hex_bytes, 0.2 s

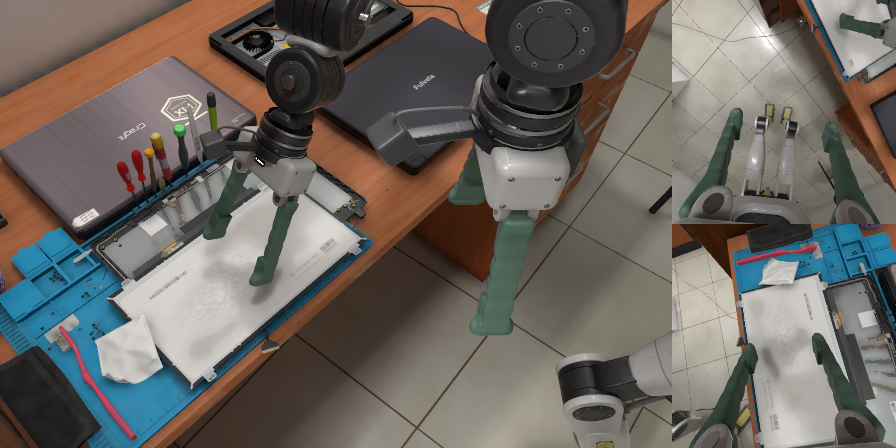R -127 674 479, -38 85 -37, -67 2 74, 87. L 127 451 318, 0 100 0, -2 0 100, 124. Camera 747, 0 79 61, 100 0 0

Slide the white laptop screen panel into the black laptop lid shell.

7DF7DE8F682E87277B4C28007FF800800800800000
